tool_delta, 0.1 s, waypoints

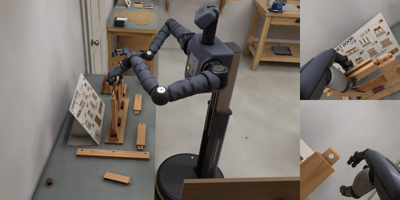R -184 937 1848, -82 56 10, -57 -80 -21, 58, tips 15 10 124, 24 83 125, 6 83 125, -10 40 66, -22 39 59. L -159 920 1499, 0 100 6, 100 0 -3, 17, tips 15 -31 124, 23 -62 126, 6 -63 125, -10 -42 56, -22 -42 51. Base. Camera 1268, 3 56 82, 100 -5 0

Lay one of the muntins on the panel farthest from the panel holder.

R500500500499500500501t500500500i500501500m500501500r500500500l501500499 L501500502501499500486t502483494i498511497m499507496r500501501l500500500 B500500500
